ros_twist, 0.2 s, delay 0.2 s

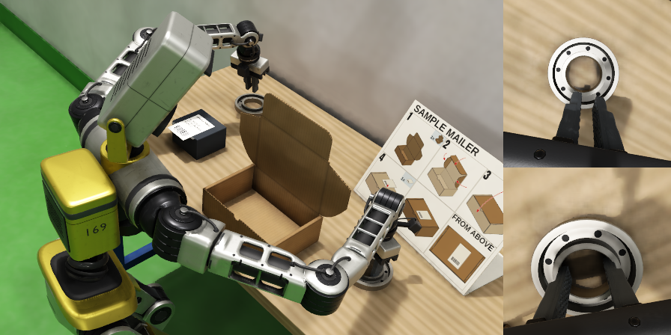R 505 -339 16, 0 1 -100, -13 -99 0, 39. L 618 371 98, 24 10 -97, 39 -92 0, 15. Base. Camera -354 -989 1125, 46 63 -63, 84 -54 8

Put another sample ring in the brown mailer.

right_twist: {linear: {x: -0.075, y: -0.024, z: 0.158}, angular: {x: 0.00, y: 0.00, z: 0.00}}
right_gripper: {position: 0.043}
left_twist: {linear: {x: 0.051, y: 0.036, z: -0.145}, angular: {x: 0.00, y: 0.00, z: 0.00}}
left_gripper: {position: 0.015}
cmd_vel: {linear: {x: 0.000, y: 0.000}, angular: {z: 0.00}}
